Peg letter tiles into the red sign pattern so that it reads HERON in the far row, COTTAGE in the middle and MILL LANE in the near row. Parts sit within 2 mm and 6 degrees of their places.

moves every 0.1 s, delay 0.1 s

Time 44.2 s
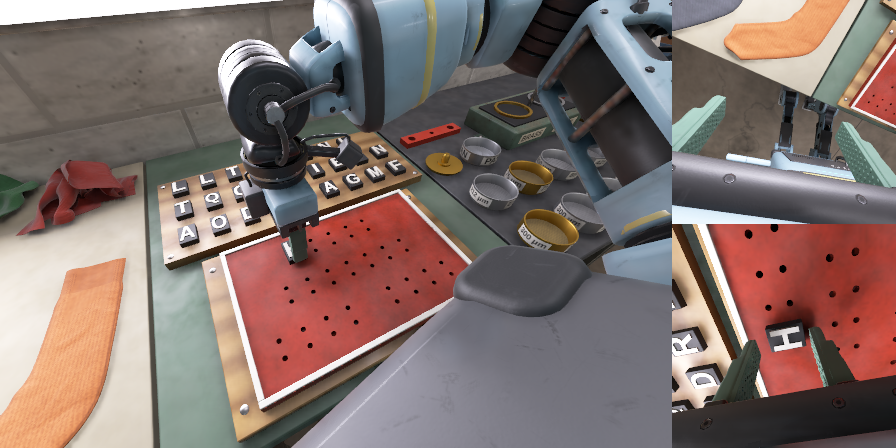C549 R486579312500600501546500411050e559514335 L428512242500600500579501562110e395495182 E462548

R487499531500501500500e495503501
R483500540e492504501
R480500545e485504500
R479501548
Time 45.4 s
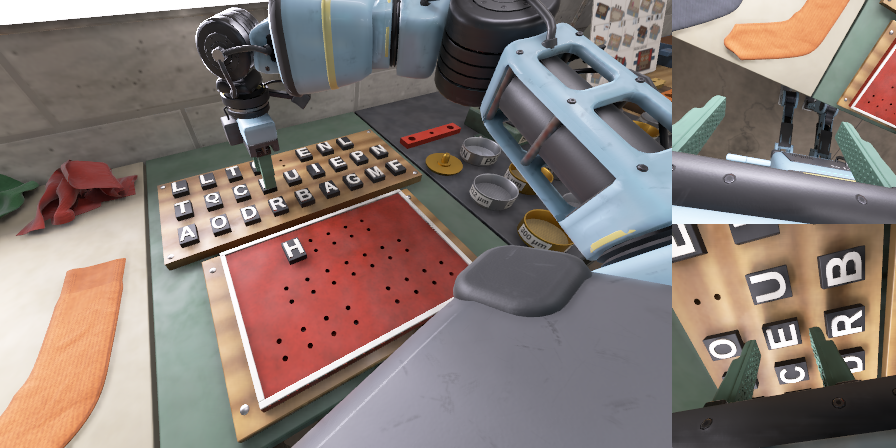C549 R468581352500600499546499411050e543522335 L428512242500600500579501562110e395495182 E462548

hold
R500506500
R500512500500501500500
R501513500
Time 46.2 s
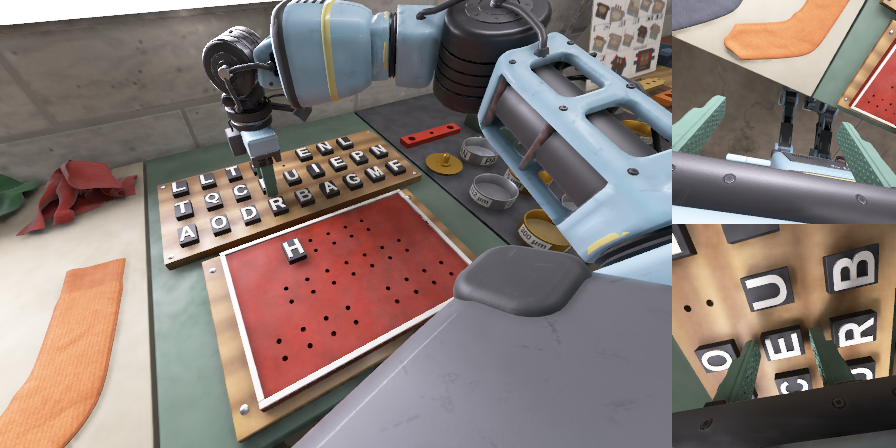C549 R468586352500600500545500411050e543524335 L428512242500600500579501562110e395495182 E462548

R500502500500500500460
R500501499500500500490
R500501499500500500490
R500501499500500500490
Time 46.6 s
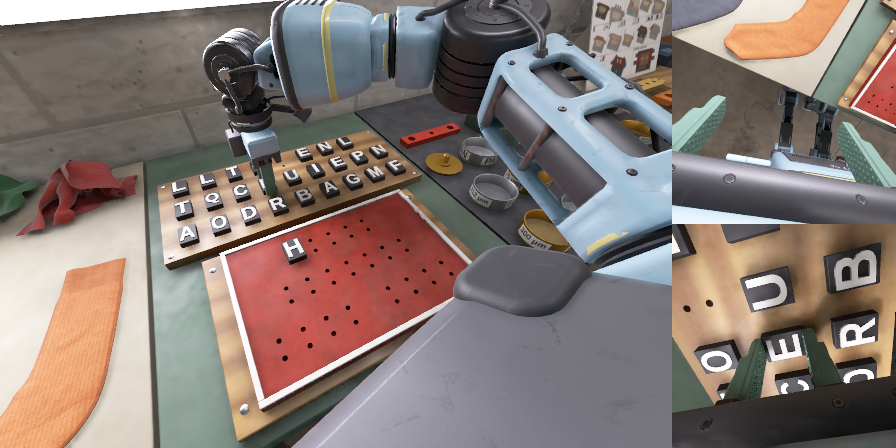C549 R468586352500600500545500411037e543525335 L428512242500600500579501562110e395495182 E462548

R500499500
R500492500
R500485499e499490498
R503482495
R507482490
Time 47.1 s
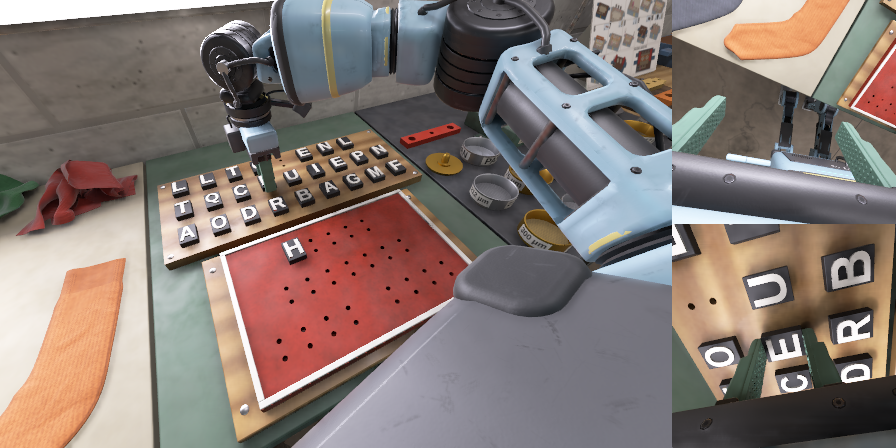C549 R468584352500600500545500411037e543523335 L428512242500600500579501562110e395495182 E462548

R513485481
R518487472
R523491463
R527495458e529490500
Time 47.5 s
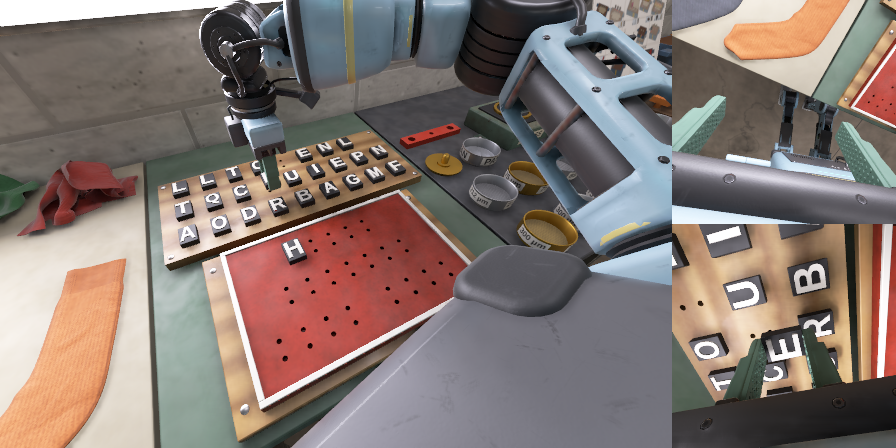C549 R473577344500600500545500411037e550518335 L428513242500600499579501562110e395495182 E462548

R529498456e528491499
R529500456e526494499
R526502460e520497499
R522505466e515498499
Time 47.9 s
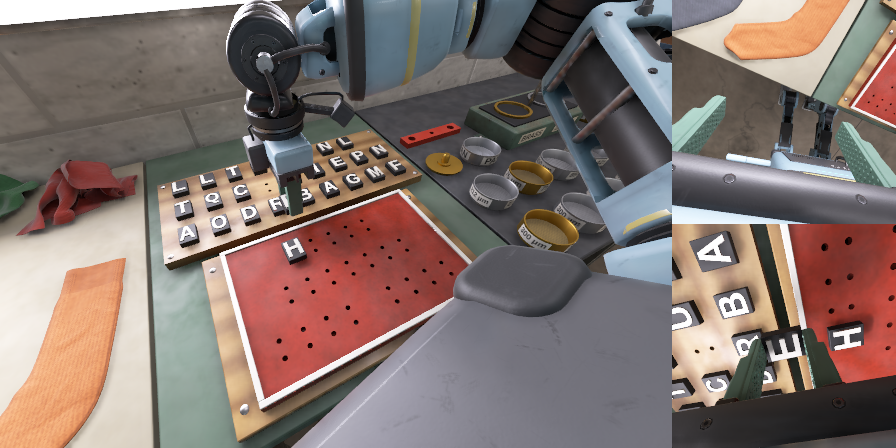C549 R484576329500600501545501411037e562515335 L428512242500600500579500562110e395495182 E462548

R516508475499499500500e511501500
R510509484e506501500
R505506492499500500500e502501500
Re500501500
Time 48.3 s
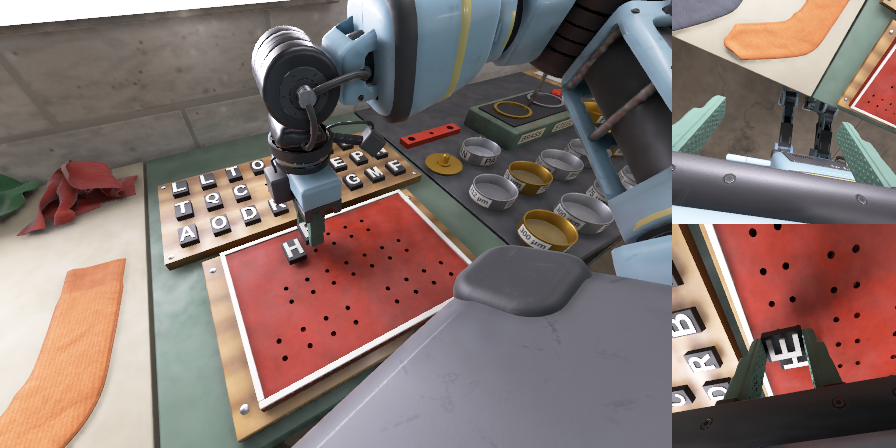C549 R493579315500600501546501411037e567515335 L428512242500600500579501562110e395495182 E462548

hold
R500500500
R500501500
R500504500
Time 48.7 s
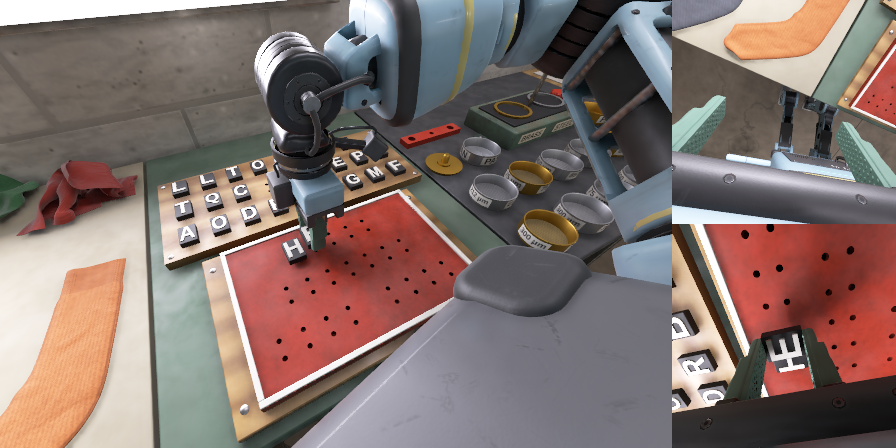C549 R493579315500600500545500411037e568515335 L428512242500600500579501562110e395495182 E462548

R500508501
R500509501
R500508500
R500508500
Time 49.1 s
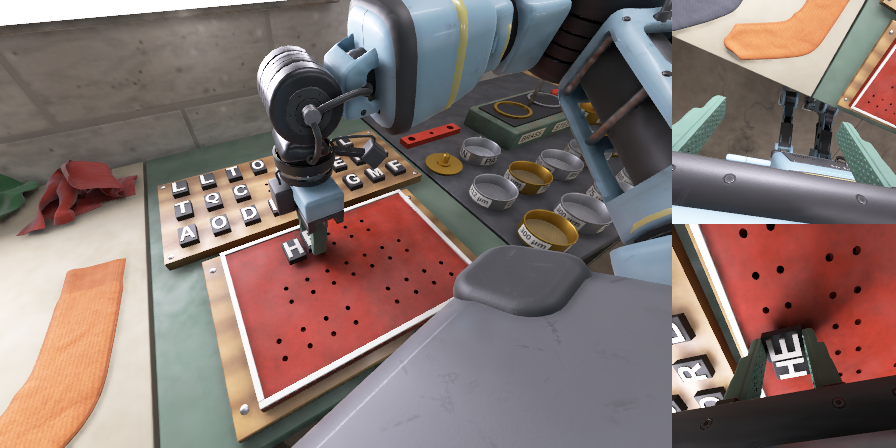C549 R493582315500600500545500411037e567516335 L428512242500600500579501562110e395495182 E462548

R500507500
R500504500
hold
hold
R500501500500500500513
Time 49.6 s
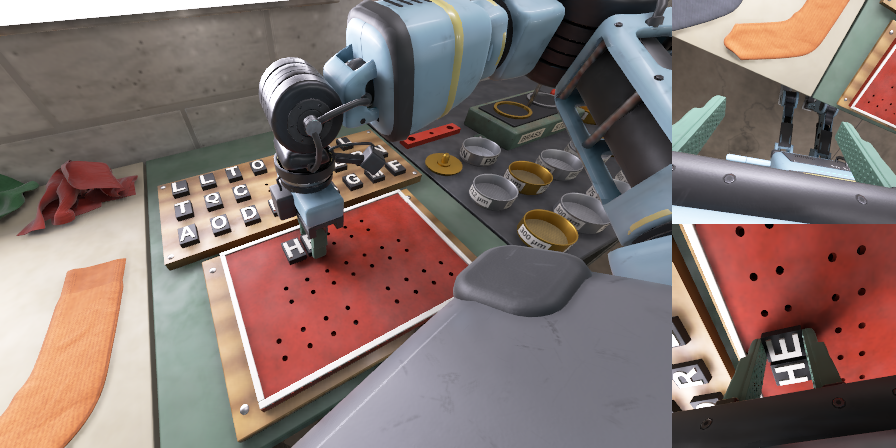C549 R493584315500600500545500411037e567517336 L428512242500600500579501562110e395495182 E462548

hold
R500499500
R500496500
R500491500
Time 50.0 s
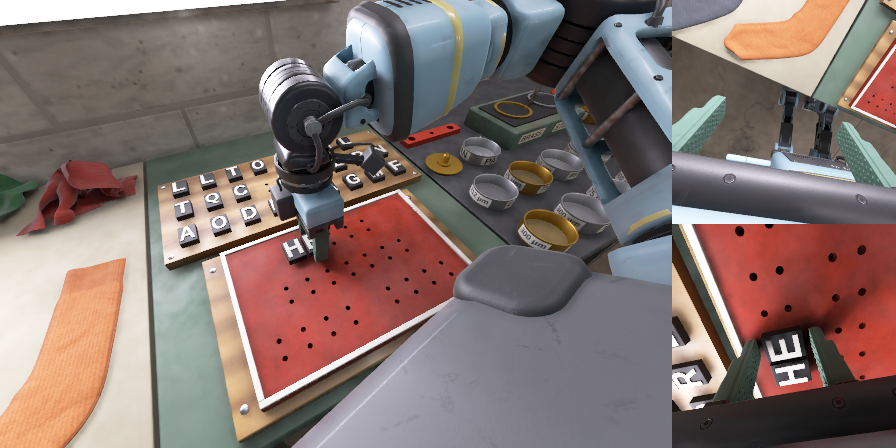C549 R493584315500600500545500411050e567517336 L428512242500600500579501562110e395495182 E462548

R499486501
R496486506
R491489512
R482494524e488498500
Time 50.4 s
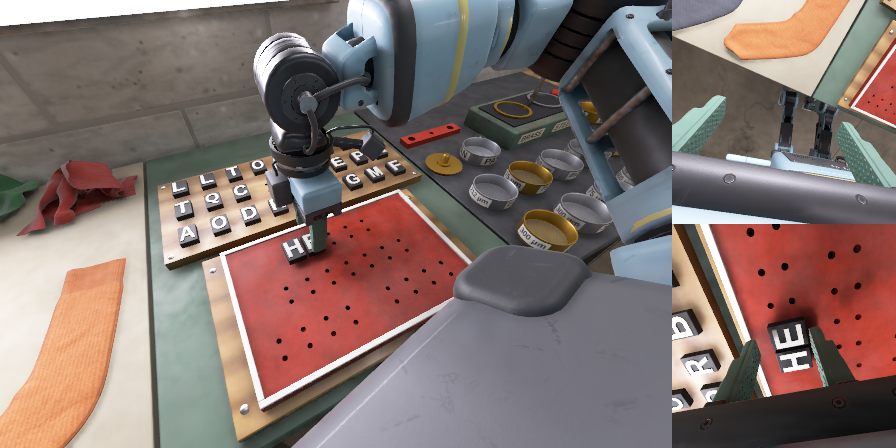C549 R492579317500600500545500411050e567516335 L428512242500600500579501562110e395495182 E462548

R474499534e479499500
R471502538
R471503537
R477506530501500500500
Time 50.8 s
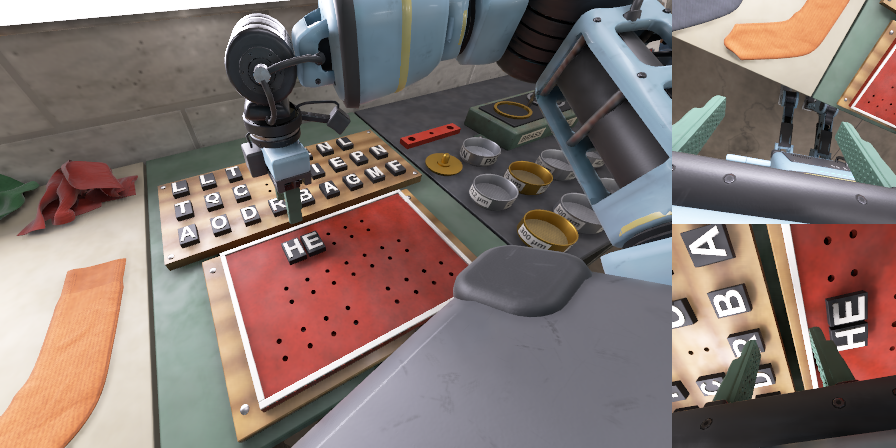C549 R481578330500600499545499411050e560516335 L428512242500600500579501562110e395495182 E462548

R485510520
R493508510
hold
hold
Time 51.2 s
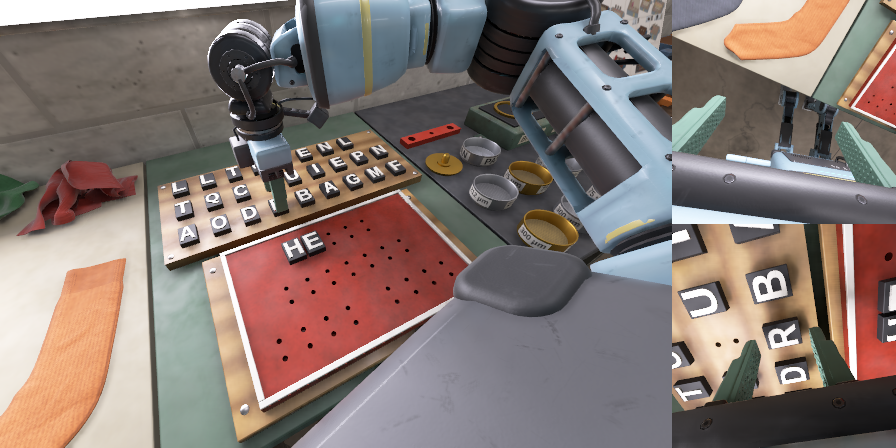C549 R476581337500600500545500411050e553519336 L428512242500600500579501562110e395495182 E462548

R500500500
hold
R500506500
R500511500
R501513501
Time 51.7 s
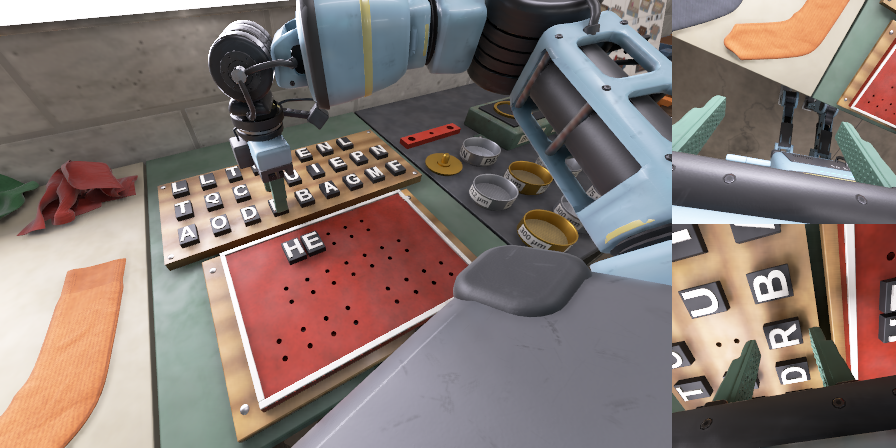C549 R475582338500600500545500411050e553519336 L428512242500600500579501562110e395495182 E462548

R500510500
R500506500
R500503500500500500460
R500502500500500500460
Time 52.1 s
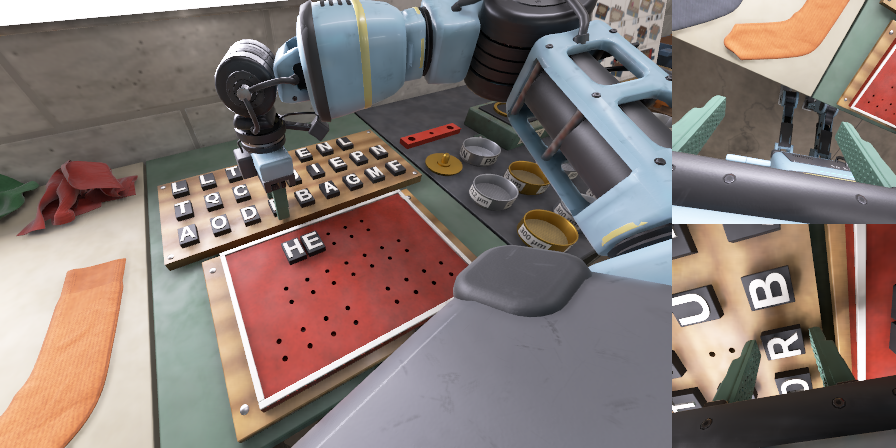C549 R476586338500600500545500411050e552521336 L428512242500600500579501562110e395495182 E462548

R500501500500500500460
R500501500500500500462
hold
R500500500
R500498500
R500492500
